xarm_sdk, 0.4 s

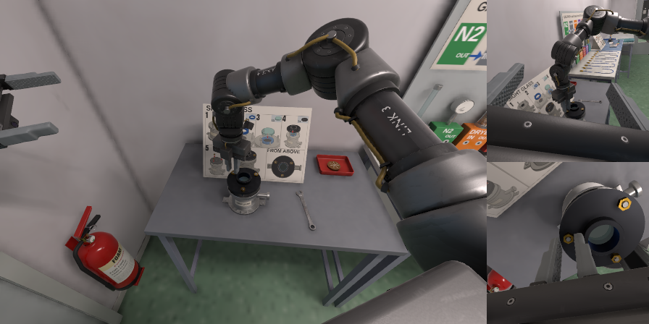R 602 -160 153, 0 0 -100, -72 -69 0, 18. L 554 181 476, 0 -100 4, -94 -1 -34, 110. Base. Camera 128 -28 641, 69 -25 -68, -34 -94 0
right.set_servo_cartesian([602.3, -159.6, 152.7, -179.9, 0.0, -46.1])
right.set_gripper_position(141)
left.set_servo_cartesian([554.3, 180.8, 475.8, -83.9, -69.7, 174.2])
left.set_gripper_position(850)
base.move(0.0, 0.0, 0.0)

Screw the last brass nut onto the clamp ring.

right.set_servo_cartesian([602.5, -160.6, 152.0, -180.0, 0.1, 12.5])
left.set_servo_cartesian([554.2, 180.5, 475.8, -83.9, -69.7, 174.3])
base.move(0.1, 0.0, 0.0)
